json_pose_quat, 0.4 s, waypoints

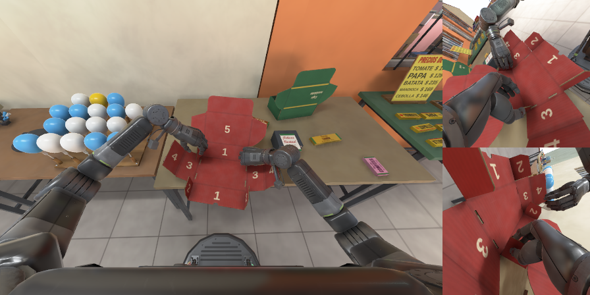R 467 -119 51, 56 0 -83, 1 100 1, 0, tips 16 39 123, 27 53 125, 4 49 125, -12 48 121, -27 49 109. L 465 113 126, 13 0 -99, 13 99 1, 34, tips 15 -22 124, 21 -72 125, 4 -72 125, -12 -72 122, -28 -74 109. Base. Head 0 50. Camera 76 0 632, 63 0 -78, 0 -100 0
{"right": {"position": [0.467, -0.119, 0.051], "rotation": [0.293, 0.005, 0.956, 0.001], "gripper": 0.000, "thumb": [0.016, 0.039, 0.123], "index": [0.027, 0.053, 0.125], "middle": [0.004, 0.049, 0.125], "ring": [-0.012, 0.048, 0.121], "little": [-0.027, 0.049, 0.109]}, "left": {"position": [0.465, 0.113, 0.126], "rotation": [0.067, 0.065, 0.996, 0.003], "gripper": 0.034, "thumb": [0.015, -0.022, 0.124], "index": [0.021, -0.072, 0.125], "middle": [0.004, -0.072, 0.125], "ring": [-0.012, -0.072, 0.122], "little": [-0.028, -0.074, 0.109]}, "base": [0.000, 0.000, 0.000], "head": [-0.001, 0.873]}

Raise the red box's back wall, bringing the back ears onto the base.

{"right": {"position": [0.465, -0.119, 0.039], "rotation": [0.283, 0.000, 0.959, 0.000], "thumb": [0.019, 0.069, 0.108], "index": [0.020, 0.038, 0.118], "middle": [0.005, 0.041, 0.121], "ring": [-0.012, 0.046, 0.120], "little": [-0.027, 0.048, 0.109]}, "left": {"position": [0.511, 0.111, 0.106], "rotation": [-0.035, 0.085, 0.996, 0.003], "gripper": 0.029, "thumb": [0.015, -0.025, 0.124], "index": [0.021, -0.068, 0.125], "middle": [0.004, -0.069, 0.125], "ring": [-0.012, -0.069, 0.122], "little": [-0.028, -0.071, 0.109]}, "base": [0.000, 0.001, 0.000], "head": [0.001, 0.870]}
